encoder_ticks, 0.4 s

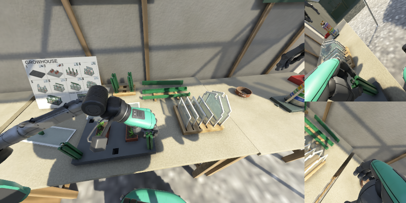R joints 114 80 -84 88 99 -76 -11, 523 -439 312, 0 0 -100, 94 34 0, 64, tips 15 7 124, 21 86 126, 4 86 125, -13 86 122, -27 89 109. L joints 47 58 -46 141 76 -66 -8, 326 53 135, 5 -6 -100, -22 97 -7, 6, tips 18 -35 124, 18 -67 126, 7 -45 62, -10 -43 56, -22 -42 51. Torso joints 237. Base. Head 7 37. Camera 144 10 492, 71 9 -70, 12 -99 -2
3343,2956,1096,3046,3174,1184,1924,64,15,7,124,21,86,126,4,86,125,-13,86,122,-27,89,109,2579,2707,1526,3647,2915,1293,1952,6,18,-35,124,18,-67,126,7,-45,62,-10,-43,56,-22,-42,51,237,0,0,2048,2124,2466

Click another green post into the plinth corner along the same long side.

3342,2955,1096,3046,3174,1185,1923,64,15,7,124,21,87,126,4,86,125,-13,87,122,-27,89,109,2580,2706,1526,3647,2918,1291,1952,10,16,-33,123,15,-71,125,7,-45,62,-10,-43,56,-22,-42,51,237,0,0,2048,2124,2466
